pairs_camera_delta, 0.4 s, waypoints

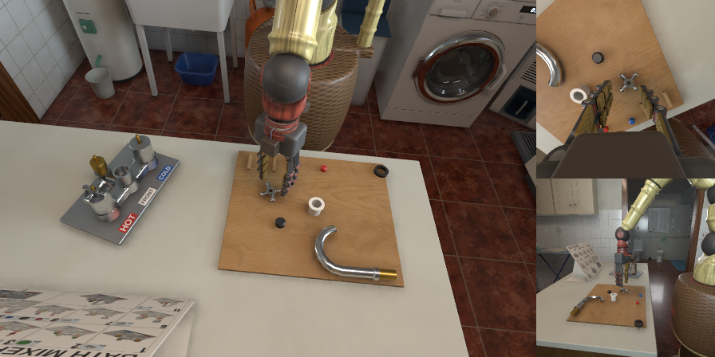R 17 -1 763, -5 59 80, -84 -46 29, 53. Camera 686, 5 -60 -80

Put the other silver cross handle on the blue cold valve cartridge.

position x=-7 y=+27 z=+38 rotation rx=+0.4 ry=-1.6 rz=-2.1
